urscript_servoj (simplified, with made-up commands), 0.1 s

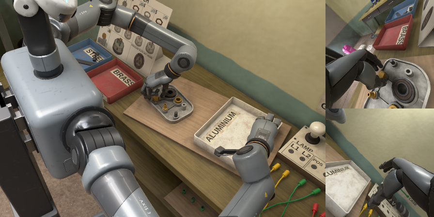R joints -17 85 -2 113 -56 10 128, 540 -288 196, 49 19 -85, 73 45 52, 96, tips 17 -13 122, 29 106 123, 6 107 125, -18 107 121. L joints 73 47 -87 83 -81 104 18, 446 155 59, 0 0 -100, 85 -53 0, 34, tips 16 -21 124, 26 -72 125, 6 -72 124, -13 -40 67. Torso joints 766. Camera -60 -655 969, 39 58 -72, 84 -54 2
right: servoj([-0.2883, 1.4905, -0.0345, 1.9797, -0.9745, 0.1749, 2.2270])
right: rq_move(0)
right: set_thumb([0.017, -0.013, 0.122])
right: set_index([0.029, 0.106, 0.123])
right: set_middle([0.006, 0.107, 0.125])
right: set_ring([-0.018, 0.107, 0.121])
left: servoj([1.2803, 0.8277, -1.5185, 1.4477, -1.4165, 1.8220, 0.3168])
left: rq_move(164)
left: set_thumb([0.016, -0.021, 0.124])
left: set_index([0.026, -0.072, 0.125])
left: set_middle([0.006, -0.072, 0.124])
left: set_ring([-0.013, -0.040, 0.067])
set_torso([0.766])

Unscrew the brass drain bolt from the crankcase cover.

right: servoj([-0.2885, 1.4928, -0.0346, 1.9812, -0.9741, 0.1735, 2.2288])
right: set_index([0.029, 0.106, 0.124])
left: servoj([1.3991, 0.8097, -1.6440, 1.5601, -1.5521, 1.8047, 0.0137])
left: set_thumb([0.017, -0.021, 0.124])
left: set_ring([-0.013, -0.040, 0.066])
